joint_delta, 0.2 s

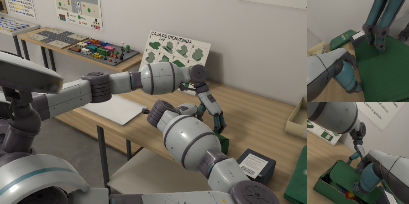R joints 109 31 -84 115 22 -81 78, 778 42 131, 36 2 -93, 92 11 36, 43, tips 22 27 153, 30 91 155, 6 91 154. L joints 110 21 -76 49 110 -75 -57, 911 57 54, -14 -2 -99, -14 99 0, 56, tips 21 -20 153, 30 -96 155, 6 -96 155. Torso joints 367. Base. Camera 8 -675 898, 54 66 -52, 77 -63 -1

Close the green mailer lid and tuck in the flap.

R487504480513440504526498t500501500i500500500m500500500 L501502500505500501501501t501500500i500500500m500499500 T499 B500500500
